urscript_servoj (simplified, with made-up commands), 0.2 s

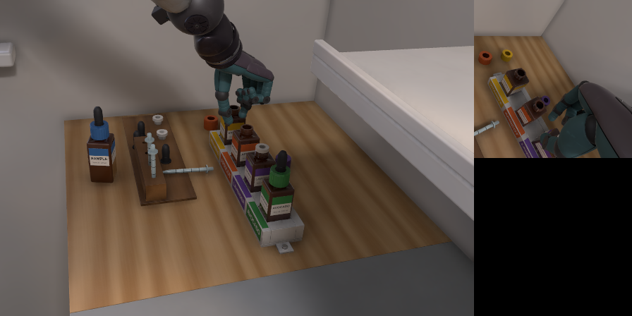R joints 62 45 30 96 8 12 -46, 537 -303 155, 1 0 -100, 99 -13 1, 11, tips 15 28 124, 15 64 125, 6 44 74, -10 40 66, -21 39 59. Torso joints 790. Base. Camera -84 -709 534, 71 46 -53, 57 -82 7
servoj([1.0760, 0.7903, 0.5180, 1.6736, 0.1402, 0.2044, -0.7943])
rq_move(227)
set_thumb([0.015, 0.028, 0.124])
set_index([0.015, 0.064, 0.125])
set_middle([0.006, 0.044, 0.074])
set_ring([-0.010, 0.040, 0.066])
set_little([-0.021, 0.039, 0.059])
set_torso([0.790])
set_base([0.000, 0.000, 0.0000])

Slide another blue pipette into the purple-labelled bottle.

servoj([1.1726, 0.8900, 0.6539, 1.6418, 0.0578, 0.2888, -0.9720])
rq_move(237)
set_thumb([0.015, 0.031, 0.124])
set_index([0.015, 0.062, 0.125])
